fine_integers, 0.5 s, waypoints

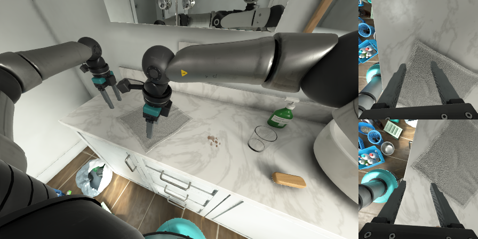R 302 216 156, 3 26 -97, 98 16 7, 52. L 400 491 120, 0 0 -100, 99 15 0, 52. Camera 85 31 470, 65 27 -71, 38 -93 0
30150,21626,15626,-19195,-22753,-3258,5194,39953,49092,11996,20393,23832,7,5194

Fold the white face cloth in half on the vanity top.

27780,25410,7800,-24500,-15924,-4206,5194,40077,50808,8195,26221,17136,60,5194
